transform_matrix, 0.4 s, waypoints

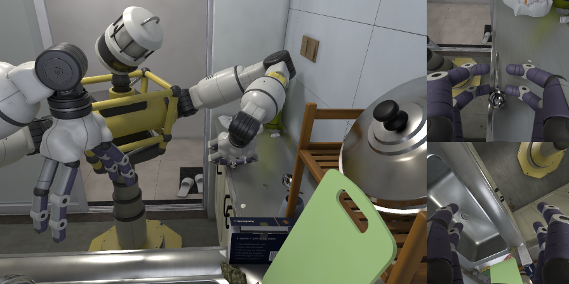R 614 -308 192, 0 0 -100, -45 90 0, 202, tips 29 -117 235, 29 116 235, -29 116 235, -29 -116 235. L 441 324 26, -57 37 -73, 54 84 0, 35, tips 29 30 211, 29 -30 210, -29 -30 210, -29 31 210. Camera 1271 -437 678, -69 55 -46, 61 79 3
right matrix: -0.895 -0.446 -0.001 0.614 -0.446 0.895 0.000 -0.308 0.001 0.000 -1.000 0.192; gripper: 0.202; thumb: 0.029 -0.117 0.235; index: 0.029 0.116 0.235; middle: -0.029 0.116 0.235; ring: -0.029 -0.116 0.235
left matrix: -0.620 0.536 -0.572 0.441 0.392 0.844 0.366 0.324 0.679 0.003 -0.734 0.026; gripper: 0.035; thumb: 0.029 0.030 0.211; index: 0.029 -0.030 0.210; middle: -0.029 -0.030 0.210; ring: -0.029 0.031 0.210

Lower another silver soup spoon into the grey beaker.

right matrix: -0.895 -0.446 -0.001 0.614 -0.446 0.895 0.000 -0.308 0.001 0.001 -1.000 0.192
left matrix: -0.677 0.468 -0.569 0.478 0.355 0.884 0.304 0.314 0.645 0.004 -0.764 0.024; gripper: 0.016; thumb: 0.029 0.022 0.207; index: 0.029 -0.018 0.205; middle: -0.029 -0.017 0.205; ring: -0.029 0.018 0.205
